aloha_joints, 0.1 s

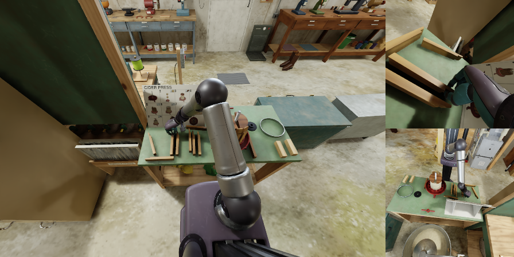R joints -16 56 4 87 56 39 -116, 521 280 23, -1 0 -100, 1 100 0, 0, tips 15 37 124, 16 56 126, 7 43 71, -10 40 63, -21 39 57. Torso joints 696. Base. Camera 16 153 773, 59 -2 -81, -3 -100 0
[-0.285, 0.975, 0.072, 1.511, 0.975, 0.684, -2.032, 0.00, 0.015, 0.037, 0.124, 0.016, 0.056, 0.126, 0.007, 0.043, 0.071, -0.010, 0.040, 0.063, -0.021, 0.039, 0.057, 0.696, 0.000, 0.000, 0.000]

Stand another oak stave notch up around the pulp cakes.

[-0.290, 0.946, 0.065, 1.521, 0.965, 0.697, -2.012, 0.00, 0.016, 0.047, 0.121, 0.018, 0.046, 0.122, 0.007, 0.043, 0.068, -0.010, 0.040, 0.061, -0.020, 0.040, 0.055, 0.696, 0.000, 0.000, 0.000]
